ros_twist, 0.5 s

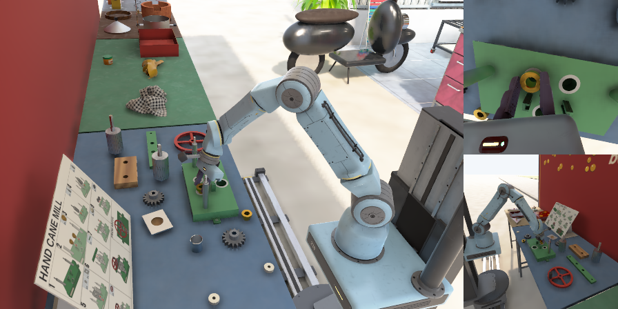R 527 -284 861, 38 14 -92, 36 -93 0, 32. Base. Camera 686 677 1650, -22 -79 -57, -97 24 5

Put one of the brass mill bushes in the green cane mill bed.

twist: {linear: {x: -0.001, y: -0.001, z: -0.012}, angular: {x: 0.00, y: 0.00, z: 0.00}}
gripper: {position: 0.022}
cmd_vel: {linear: {x: 0.000, y: 0.000}, angular: {z: 0.000}}
